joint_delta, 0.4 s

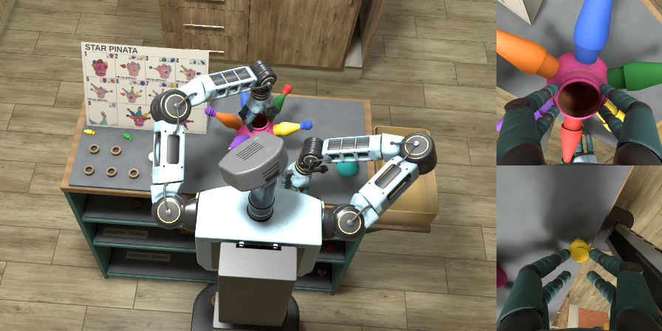R joints 119 49 -126 139 -82 56 61, 300 -110 912, -7 19 -98, -94 -34 0, 25, tips 19 -20 131, 19 22 131, -19 19 131, -19 -21 131. L joints 123 10 -117 80 -54 78 3, 488 12 1034, 0 0 -100, 56 -83 0, 56, tips 18 36 131, 19 -36 131, -19 -37 131, -19 37 131. Torso joints 677. Base. Camera -635 45 2566, 53 -1 -85, 5 -100 4

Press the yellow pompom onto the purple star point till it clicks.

R515515512502525518485482t500507498i500490496m500490497r500510497 L500500500500500500501483t500487497i500519496m500522496r500480496 B500500500
